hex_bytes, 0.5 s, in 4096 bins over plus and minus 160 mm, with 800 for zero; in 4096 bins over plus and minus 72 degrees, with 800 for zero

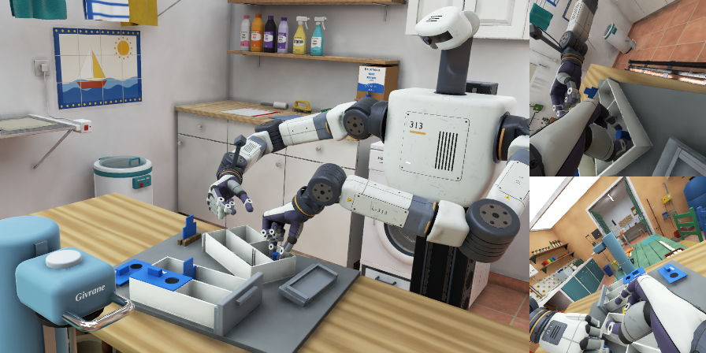R -43 394 1127, 58 30 -76, -78 -6 -62, 19, tips 15 23 124, 15 71 126, 6 44 74, -10 41 66, -21 40 59. L 47 481 1074, -25 96 -15, 53 1 -85, 4, tips 15 -34 124, 16 -61 125, 7 -45 63, -10 -42 56, -22 -42 51. Base. Camera 541, 1 27 96, 100 -4 0

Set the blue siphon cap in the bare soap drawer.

800800800800800800CD9800800800800800800800800800800800800800800800800800800800800800E227F28D882F7E772C835800800800800800800800800800800800800
